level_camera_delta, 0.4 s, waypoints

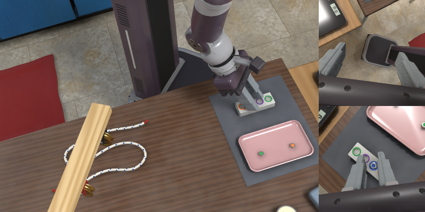R 131 928 586, 49 84 -23, -42 0 -91, 24. L 289 675 879, -28 90 -33, -92 -15 37, 94. Camera 965, -8 84 53, 100 10 0

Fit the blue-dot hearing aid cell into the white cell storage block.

R491456504500500500500 L500500500500500500500
